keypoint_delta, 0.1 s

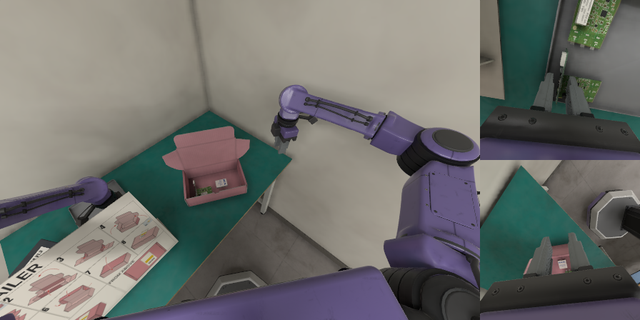R 157 503 462, 0 100 0, 26 0 -97, 29. L -478 702 271, 0 100 0, -79 0 61, 24. Base. Head -9 52. Camera 1535, 0 78 62, 100 0 0

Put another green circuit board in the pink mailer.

R500500500 L500499500519501486481501515 B500500500
